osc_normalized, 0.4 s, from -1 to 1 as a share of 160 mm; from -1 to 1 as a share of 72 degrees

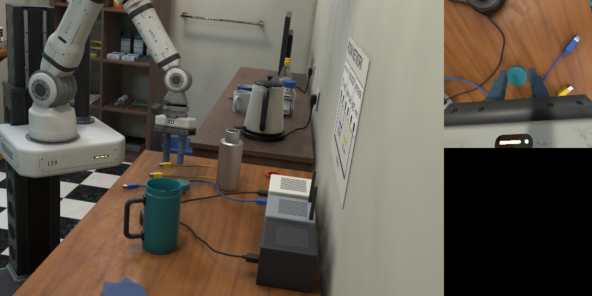R 443 209 112, 15 -9 -98, -90 -43 -10, 36. Base. Camera 1637 -554 627, -75 58 -31, 59 80 9

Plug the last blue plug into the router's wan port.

[-0.314, -0.218, -0.164, -0.168, 0.044, -0.362, 0.35, 0.000, 0.000, 0.000]
